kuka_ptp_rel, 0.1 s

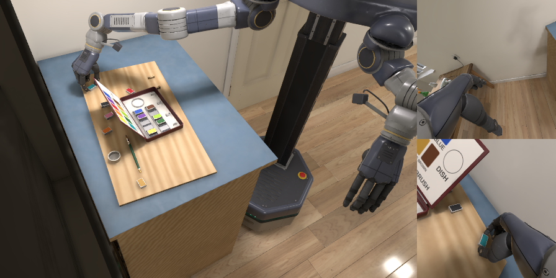R joints 41 88 112 40 -67 -68 -87, 470 -675 25, 0 0 -100, 100 -8 0, 16, tips 15 25 124, 16 69 126, 6 43 74, -10 40 66, -21 39 59. L joints 51 80 -50 95 60 -98 28, 538 280 247, 0 0 -100, -100 0 0, 96, tips 15 12 123, 21 -106 124, 4 -106 125, -13 -107 122, -28 -104 102. Torso joints 524. Base. Camera 1093 145 877, -58 -28 -76, -51 86 8

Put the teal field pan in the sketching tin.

R: GRIP(10.7)
